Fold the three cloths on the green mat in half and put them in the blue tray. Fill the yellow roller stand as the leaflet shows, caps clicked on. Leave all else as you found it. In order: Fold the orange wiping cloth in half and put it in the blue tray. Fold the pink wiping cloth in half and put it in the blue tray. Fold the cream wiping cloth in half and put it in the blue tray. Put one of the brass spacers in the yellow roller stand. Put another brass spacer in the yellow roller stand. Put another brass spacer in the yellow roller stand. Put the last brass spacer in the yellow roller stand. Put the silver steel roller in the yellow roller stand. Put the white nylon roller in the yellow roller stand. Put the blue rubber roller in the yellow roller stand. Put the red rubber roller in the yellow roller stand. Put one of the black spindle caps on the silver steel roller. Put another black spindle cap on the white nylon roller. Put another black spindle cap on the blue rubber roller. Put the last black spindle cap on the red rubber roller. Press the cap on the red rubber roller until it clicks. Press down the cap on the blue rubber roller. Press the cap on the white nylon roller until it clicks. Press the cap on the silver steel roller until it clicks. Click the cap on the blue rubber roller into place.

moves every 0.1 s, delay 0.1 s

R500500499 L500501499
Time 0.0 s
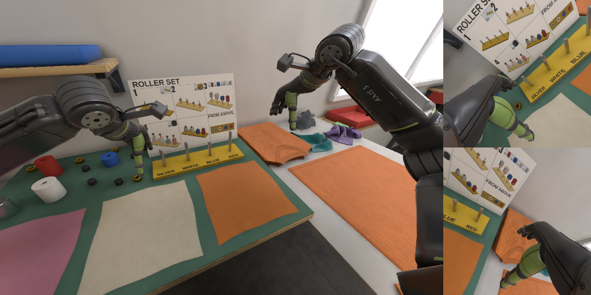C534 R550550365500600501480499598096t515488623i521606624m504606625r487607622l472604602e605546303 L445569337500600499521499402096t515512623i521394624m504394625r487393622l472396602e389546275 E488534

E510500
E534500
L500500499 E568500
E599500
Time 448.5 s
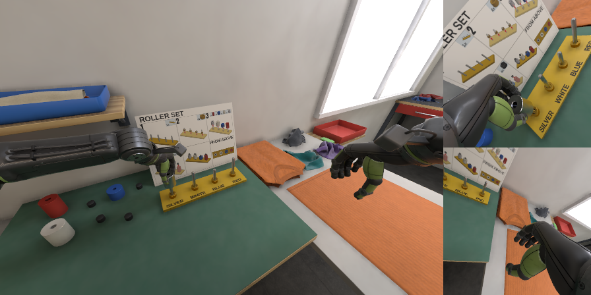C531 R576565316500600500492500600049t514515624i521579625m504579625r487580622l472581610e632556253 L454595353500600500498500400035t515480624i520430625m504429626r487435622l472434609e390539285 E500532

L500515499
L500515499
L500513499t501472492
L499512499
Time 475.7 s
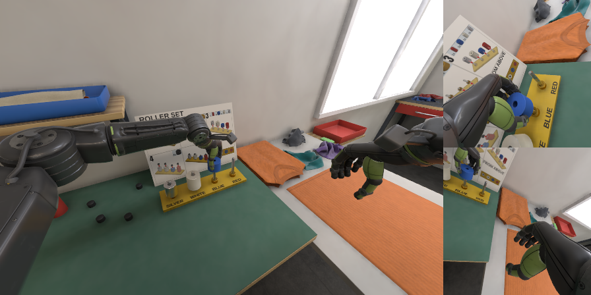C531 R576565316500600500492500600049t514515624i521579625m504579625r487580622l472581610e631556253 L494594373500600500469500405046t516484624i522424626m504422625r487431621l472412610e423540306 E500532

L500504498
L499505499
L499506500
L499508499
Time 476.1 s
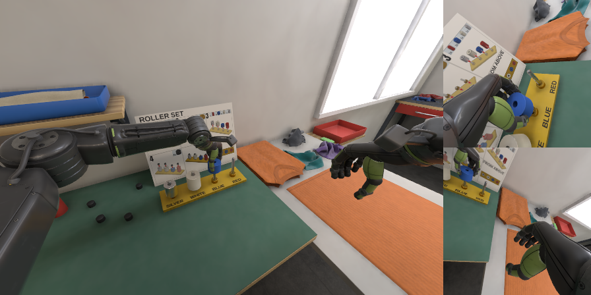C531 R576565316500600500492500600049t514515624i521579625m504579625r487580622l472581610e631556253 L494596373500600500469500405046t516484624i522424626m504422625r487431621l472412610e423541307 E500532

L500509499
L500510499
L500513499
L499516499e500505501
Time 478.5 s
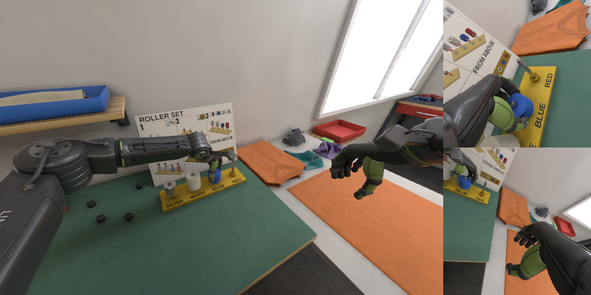C531 R576565316500600500492500600049t514515624i521579625m504579625r487580622l472581610e631556253 L494608372500600500469500405057t515490625i521418626m504417626r488425622l472408608e423546308 E500532

Lt500503500i500495500m500497500r500489500l500499500
Ll500504501
Li500501500l500506502
Lt500499500
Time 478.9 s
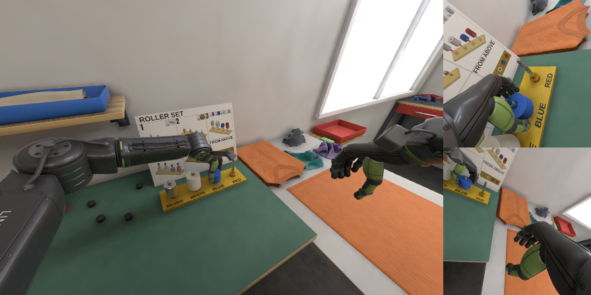C531 R576565316500600500492500600049t514515624i521579625m504579625r487580622l472581610e631556253 L494608372500600500469500405064t515493624i521414626m504414626r488414622l472409608e423546308 E500532

hold
hold
L499493499r500499500
L499485499t500501500i500499500m500499500r500498500l500499500
L500478499
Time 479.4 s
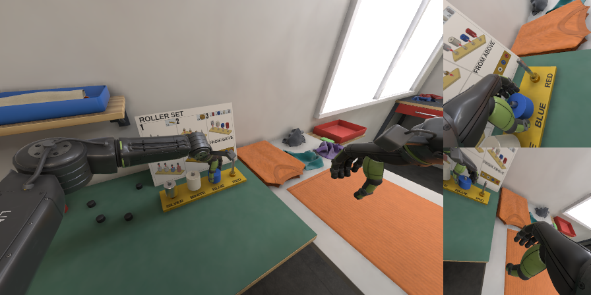C531 R576565316500600500492500600049t514515624i521579625m504579625r487580622l472581610e631556253 L494606372500600500469500405063t515493624i521414626m504414626r488413622l472411609e423544307 E500532

L499475499t500503500i500497500m500497500r500497500l500497499
L498473499
L494474497t500504500i500496500m500496500r500497500l500497499e497486496
L488480494500499500500e490487493
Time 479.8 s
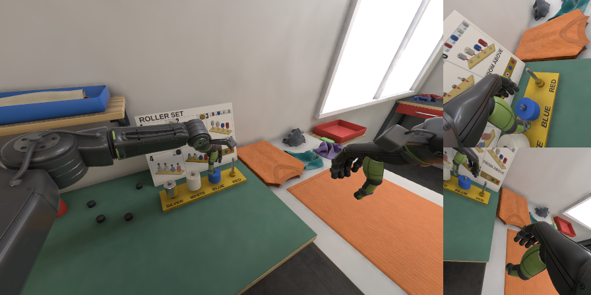C531 R576565316500600500492500600049t514515624i521579625m504579625r487580622l472581610e631556253 L493595372500600500469500405069t515495624i521411626m504411626r488410622l472408608e422539306 E500532

L481489490500498500500t500503500i500497500m500497500r500497500l500498499e482491491
L469495484500495500500e472494487
L458496479500491500500t500502500i500498500m500498500r500498500l500498499e463494481
L453499477499490500500e462496478
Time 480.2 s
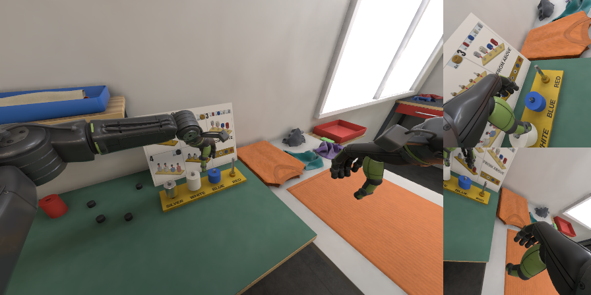C531 R576565316500600500492500600049t514515624i521579625m504579625r487580622l472581610e631556253 L483590367500600500475500403075t515498625i521408626m504408626r488407622l473409608e410536300 E500532

L454500478499491500500e463498476
L455502479499491500500e465500475
L455503480500491500500
L454505480500491500500
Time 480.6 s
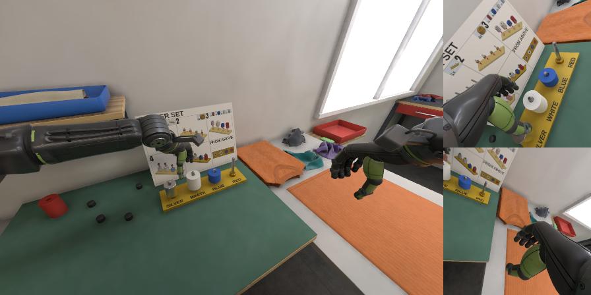C531 R576565316500600500492500600049t514515624i521579625m504579625r487580622l472581610e632556253 L463590358500600500489500401078t515499624i521407626m504407626r487407622l473408608e394536289 E500532

L453506481500491500500
L454507481499491500500
L454507482499490501500e474508469
L454508484500490501500e477509469
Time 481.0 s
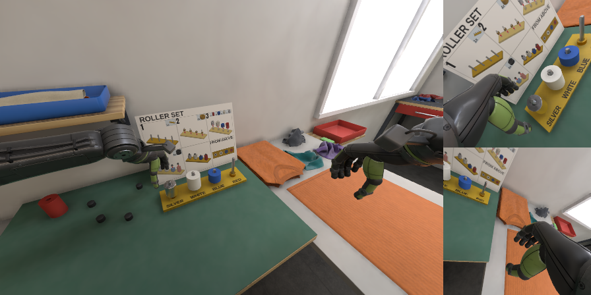C531 R576565316500600500492500600049t514515624i521579625m504579625r487580622l472581610e632556253 L443592349501600500503500400078t515499624i521407626m504407626r487407622l473408608e381540276 E500532

L454509486500491500500e479513469
L454511490499491500500e482514471
L453513493499491500500e485512472
L453515496500491500500
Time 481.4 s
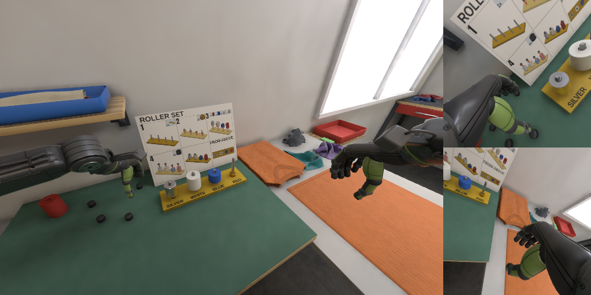C531 R576565316500600500492500600049t514515624i521579625m504579625r487580622l472581610e632556253 L422596344501600500518500402078t515499624i521407626m504407626r487407622l473408608e373546262 E500532

L453516499500491501500
L454516500500492501500
L458514501500492500500
L460511502500493500500
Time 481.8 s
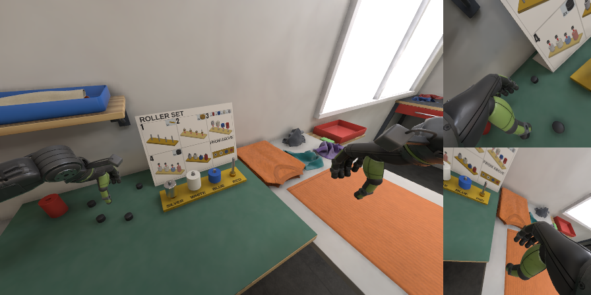C531 R576565316500600500492500600049t514515624i521579625m504579625r487580622l472581610e632556253 L402603344501600500530499405078t515499624i521407626m504407626r487407622l473408608e370552254 E500532

L463509502500494500500
L466508503500494501500
L468507504500494501500
L470506506501495500500
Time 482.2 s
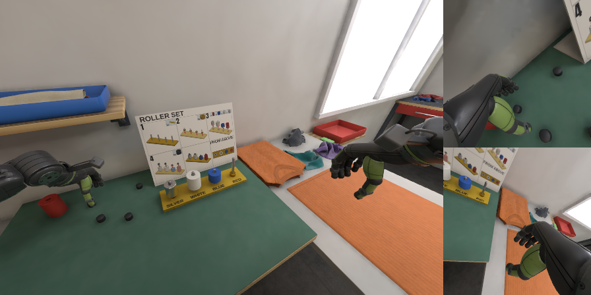C531 R576565316500600500492500600049t514515624i521579625m504579625r487580622l472581610e632556254 L386606345500600499539499408078t515499624i521407626m504407626r487407622l473408608e369554251 E500532

L472505506501495500500
L479504505
L487502504500498500500
L494501502
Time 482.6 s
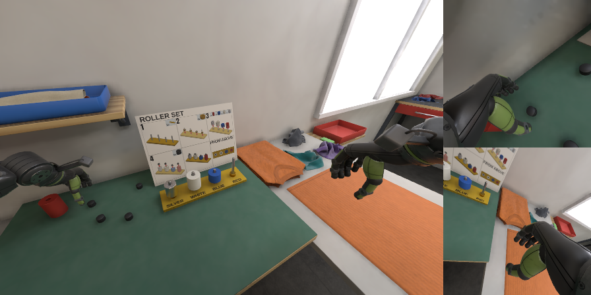C531 R576565316500600500492500600049t514515624i521579625m504579625r487580622l472581610e632556253 L375608348501600500545499411078t515499624i521407626m504407626r487407622l473408608e369554252 E500532

hold
L500500500
hold
L499501499
L493501497
L486501493i500498500
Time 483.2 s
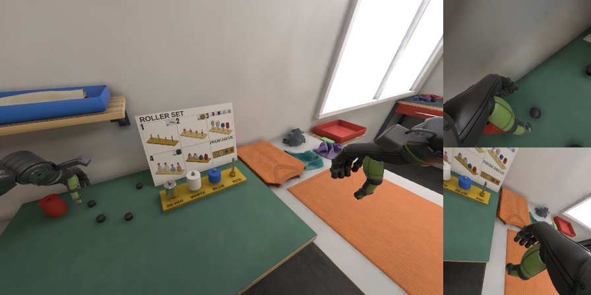C531 R576565316500600500492500600049t514515624i521579625m504579625r487580622l472581610e632556253 L373608348501600500545499411078t515499624i521407626m504407626r487407622l473408608e369554251 E500532

L480501490t500495501i499500500m500501500
L476502488t500499500l500498499
L477502489t500495500i500501500
L480501490500500501500t500500499i500502500m500502500r500502500l500499500
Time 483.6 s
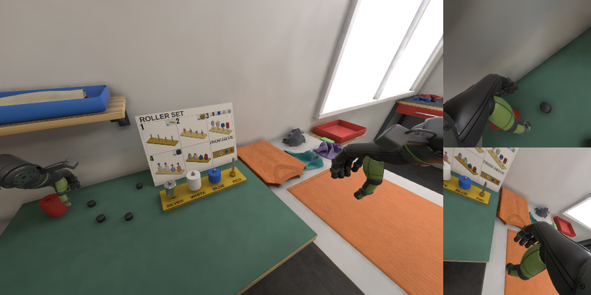C531 R576565316500600500492500600049t514515624i521579625m504579625r487580622l472581610e632556254 L364609344501600500545499411075t515497625i520407626m504407626r487407622l473409608e367556246 E500532

L483501491t500497500i500501500
L485501492t500489500i500506500m500505499r500503500l499500500
L487501493t499500500i500502500m500502500
L489500495t500502500i500502500m500502500r500502500
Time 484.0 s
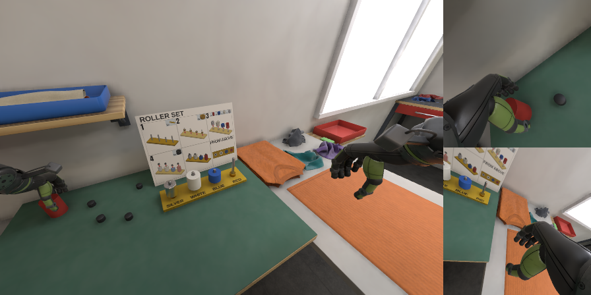C531 R576565316500600500492500600049t514515624i521579625m504579625r487580622l472581610e632556254 L357609340500600500545500411064t515490625i521411626m504411625r488409622l473409608e367557242 E500532

L493500496
L496501497t500502500
hold
hold
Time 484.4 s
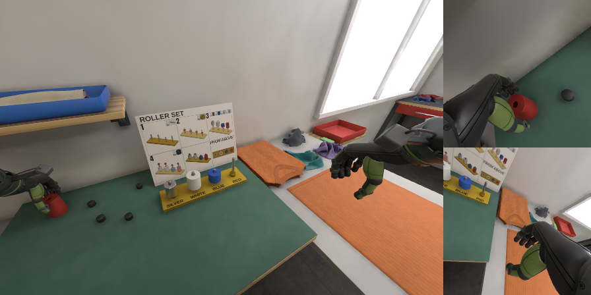C531 R576565316500600500492500600049t514515624i521579625m504579625r487580622l472581610e632556254 L354609339500600500545500411068t515494625i521411626m504412625r488410622l472409609e367558241 E500532

L500500500
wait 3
L501501501
hold
L501501500
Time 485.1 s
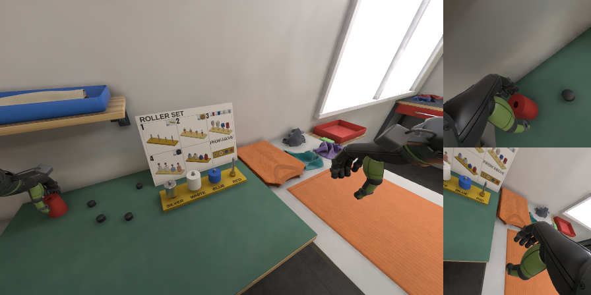C531 R576565316500600500492500600049t514515624i521579625m504579625r487580622l472581610e632556254 L354609339500600500545500411068t515494625i521411626m504412625r488411622l472409609e367558241 E500532

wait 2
Lt500497500i500502500m500505500r500504500l500506501
Ll500507501
Lt500497500m500505500r500504500l500506500
Lt500497500i500502500m500505500r500505500l500504500
